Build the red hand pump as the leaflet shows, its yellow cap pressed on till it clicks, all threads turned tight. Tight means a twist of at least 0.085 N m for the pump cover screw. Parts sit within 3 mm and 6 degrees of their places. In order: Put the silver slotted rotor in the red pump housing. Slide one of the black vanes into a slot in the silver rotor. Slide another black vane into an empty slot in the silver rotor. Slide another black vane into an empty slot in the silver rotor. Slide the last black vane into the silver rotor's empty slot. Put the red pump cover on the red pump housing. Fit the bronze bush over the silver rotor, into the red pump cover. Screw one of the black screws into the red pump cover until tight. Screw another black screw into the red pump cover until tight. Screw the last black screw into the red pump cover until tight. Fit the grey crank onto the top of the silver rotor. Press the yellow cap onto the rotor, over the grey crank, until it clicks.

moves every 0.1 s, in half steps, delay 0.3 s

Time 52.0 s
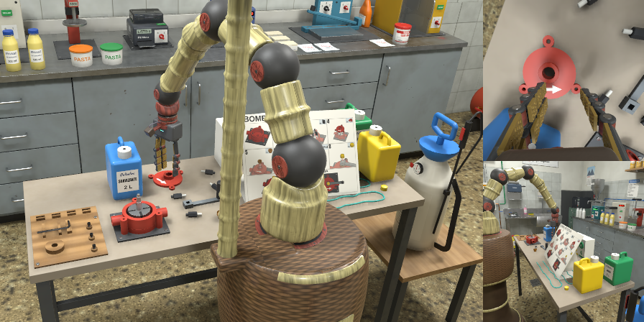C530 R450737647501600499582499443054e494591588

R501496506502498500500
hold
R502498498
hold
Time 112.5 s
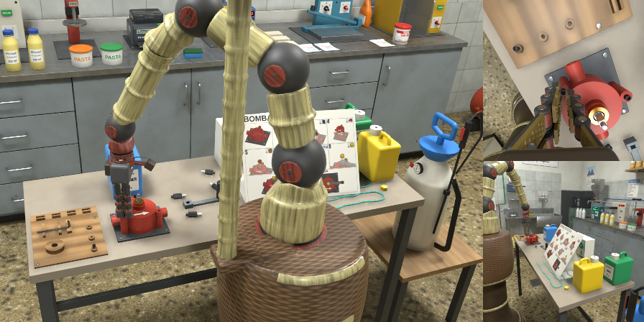C530 R427732572500600500510500599008e483577548

R499498494498626500500
R497498495498626500500
R497498495500628500500
R496498497500626500500
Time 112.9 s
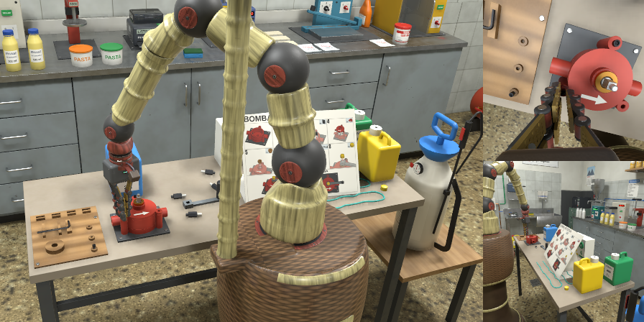C530 R427732571500600500583500556008e482577548

R496498499500626502500
R498498500500626502500
R498498502500628502500
R498498502500628500500
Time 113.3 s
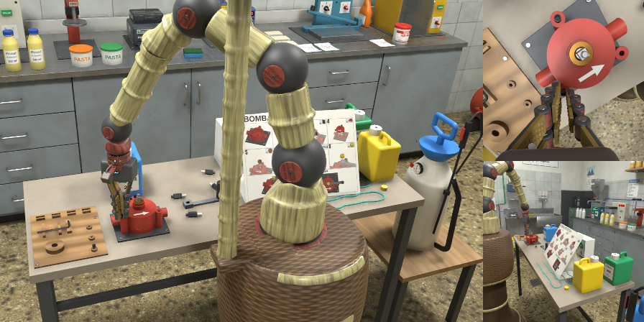C530 R426732571501600500596499473008e482577548

R500498502500620500510
R500498502500578502508
R500496500500532502500
R500496498
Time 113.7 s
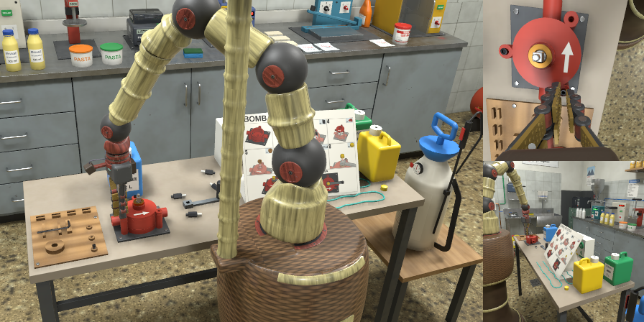C530 R425732572501600500541500409008e481578548

R500496498500500500500
hold
hold
R502498500
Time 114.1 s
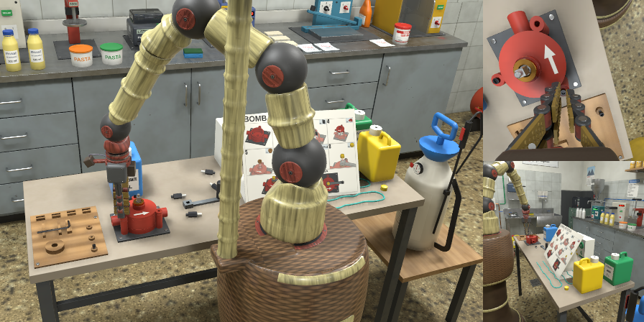C530 R425732572500600500507500400010e481578548

hold
hold
R503498496500452502500
R503496495500404502500
